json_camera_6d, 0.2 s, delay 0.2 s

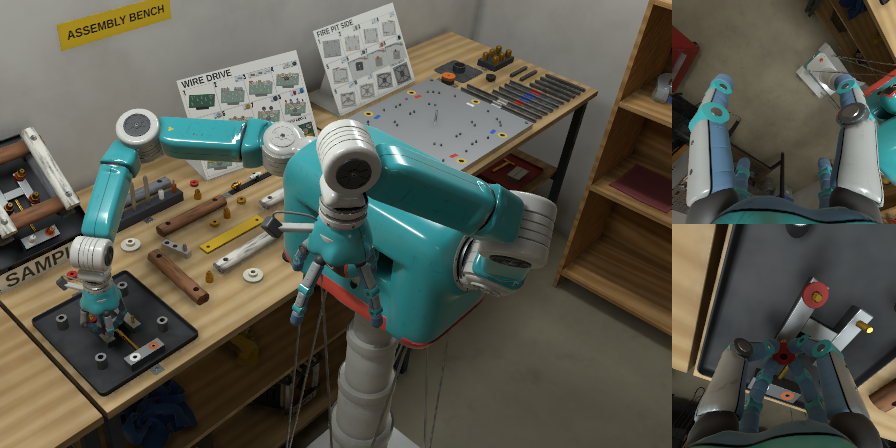R -508 228 1580, -6 79 62, 86 -27 43, 17, tips 0 -15 122, 15 0 123, 0 15 123, -16 0 123. L 0 90 963, -7 79 61, -73 -46 51, 126, tips 0 73 123, 73 0 123, 0 -73 123, -73 0 123. Base. Camera 1240, 6 -79 -62
{"right": {"position": [-0.508, 0.228, 1.580], "rotation": [-0.507, -0.556, 0.659, 0.860, -0.271, 0.432], "gripper": 0.017, "thumb": [0.000, -0.015, 0.122], "index": [0.015, 0.000, 0.123], "middle": [0.000, 0.015, 0.123], "ring": [-0.016, 0.000, 0.123]}, "left": {"position": [0.000, 0.090, 0.963], "rotation": [-0.685, 0.412, -0.601, -0.725, -0.461, 0.511], "gripper": 0.126, "thumb": [0.000, 0.073, 0.123], "index": [0.073, 0.000, 0.123], "middle": [0.000, -0.073, 0.123], "ring": [-0.073, 0.000, 0.123]}, "base": [0.000, 0.000, 0.000]}

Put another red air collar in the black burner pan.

{"right": {"position": [-0.508, 0.231, 1.583], "rotation": [-0.507, -0.556, 0.659, 0.860, -0.271, 0.432], "gripper": 0.002, "thumb": [0.000, 0.002, 0.113], "index": [-0.009, -0.002, 0.108], "middle": [0.000, -0.010, 0.108], "ring": [0.009, -0.002, 0.107]}, "left": {"position": [0.000, 0.090, 0.963], "rotation": [-0.685, 0.412, -0.601, -0.725, -0.461, 0.511], "gripper": 0.126, "thumb": [0.000, 0.073, 0.123], "index": [0.073, 0.000, 0.123], "middle": [0.000, -0.073, 0.123], "ring": [-0.073, 0.000, 0.123]}, "base": [0.000, 0.000, 0.000]}
